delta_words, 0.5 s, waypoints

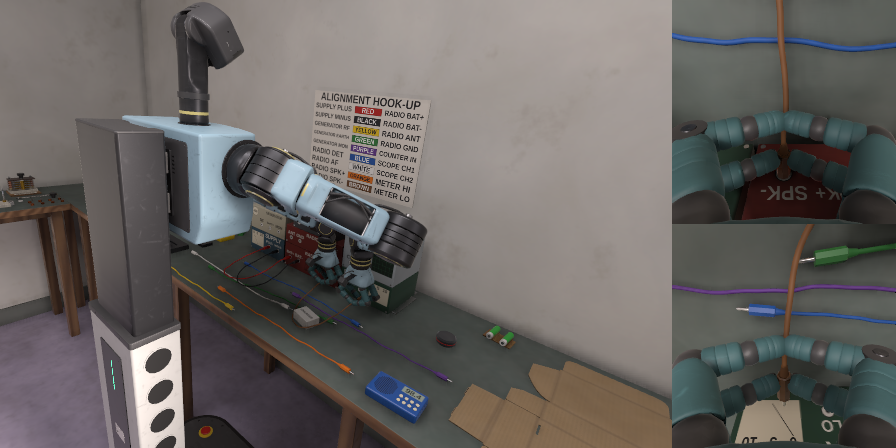R 118 577 947, 3 100 3, -78 1 63, 0, tips 19 -5 107, 19 6 107, -19 11 107, -19 -10 107. L 19 599 1103, 3 100 4, -77 0 63, 0, tips 19 5 108, 19 -6 107, -19 -11 107, -19 10 107. Base. Camera 1403, 3 32 95, 100 -10 0

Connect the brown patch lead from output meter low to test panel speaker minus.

R right 0t500508494i500487489m500485488r500515488 L down 1 away 1 tipaway 0 open 21t500514502i500486502m500492502r500508502 B500500500
